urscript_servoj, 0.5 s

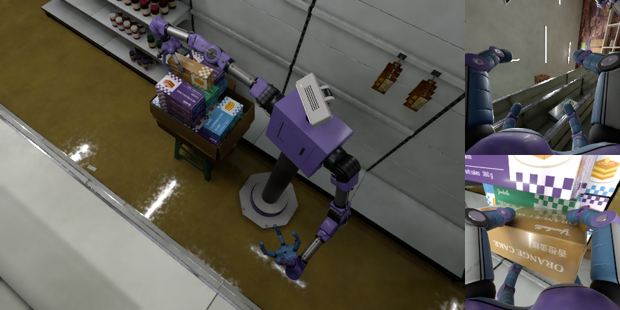R joints -35 98 18 -113 146 165, 161 -903 1088, -16 41 -90, -43 -85 -31, 131, tips 0 -80 179, 73 -1 179, 0 71 179, -70 0 179. L joints -2 24 73 -70 136 65, 430 292 1024, 2 -68 73, -55 -62 -56, 153, tips 0 86 179, 86 0 179, 0 -86 179, -86 0 179. Camera 803 263 2510, -31 -29 -91, -76 65 5
servoj([-0.6156, 1.7071, 0.3225, -1.9781, 2.5407, 2.8754]) # right
rq_move(84) # right
set_thumb([0.000, -0.080, 0.179]) # right
set_index([0.073, -0.001, 0.179]) # right
set_middle([0.000, 0.071, 0.179]) # right
set_ring([-0.070, 0.000, 0.179]) # right
servoj([-0.0394, 0.4273, 1.2764, -1.2209, 2.3662, 1.1415]) # left
rq_move(56) # left
set_thumb([0.000, 0.086, 0.179]) # left
set_index([0.086, 0.000, 0.179]) # left
set_middle([0.000, -0.086, 0.179]) # left
set_ring([-0.086, 0.000, 0.179]) # left

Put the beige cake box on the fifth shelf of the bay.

servoj([-0.6481, 1.7123, 0.3138, -1.9474, 2.5396, 2.8701]) # right
rq_move(128) # right
set_thumb([0.000, -0.062, 0.178]) # right
set_index([0.053, 0.000, 0.177]) # right
set_middle([0.000, 0.050, 0.176]) # right
set_ring([-0.051, 0.000, 0.176]) # right
rq_move(57) # left
